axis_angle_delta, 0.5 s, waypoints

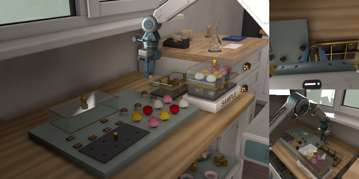R 656 -7 106, 8 1 -100, 1 -100 -1, 30. Base. Camera -43 949 480, 59 -72 -35, -78 -62 -4

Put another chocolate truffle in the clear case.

position: -2.9 -4.6 -0.5; rotation: -0.11 0.99 -0.06 0.3; gripper: 2.5
base: 0.0 0.0 0.0
